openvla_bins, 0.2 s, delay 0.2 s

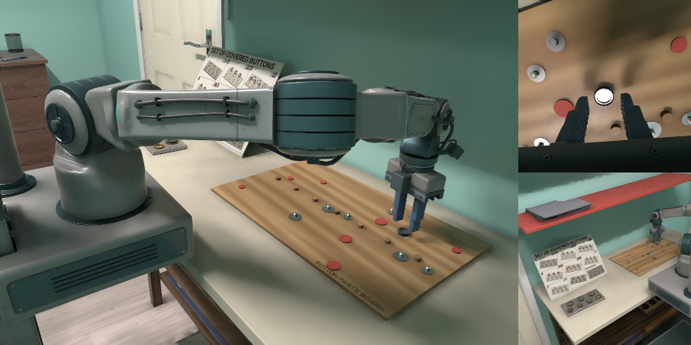R 303 98 842, -1 91 42, 41 39 -82, 35. Base. Camera 484, 2 -90 -43

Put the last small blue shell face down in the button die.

128 132 130 128 128 128 82 128 128 128
